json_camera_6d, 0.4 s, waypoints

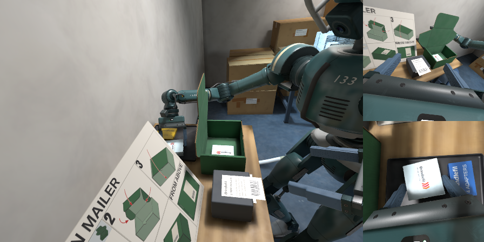R -35 102 824, 8 100 -2, -99 8 6, 93. L 241 90 357, -63 -2 78, 70 -44 56, 110. Base. Camera 1334, -11 -85 -52
{"right": {"position": [-0.035, 0.102, 0.824], "rotation": [-0.067, -0.019, -0.998, -0.995, 0.081, 0.065], "gripper": 0.093}, "left": {"position": [0.241, 0.090, 0.357], "rotation": [-0.329, -0.897, -0.294, 0.704, -0.441, 0.557], "gripper": 0.110}, "base": [0.000, 0.000, 0.000]}

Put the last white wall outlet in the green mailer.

{"right": {"position": [-0.035, 0.102, 0.824], "rotation": [-0.070, -0.019, -0.997, -0.994, 0.086, 0.068], "gripper": 0.085}, "left": {"position": [0.241, 0.090, 0.357], "rotation": [-0.329, -0.897, -0.294, 0.704, -0.441, 0.557], "gripper": 0.110}, "base": [-0.001, 0.000, 0.000]}
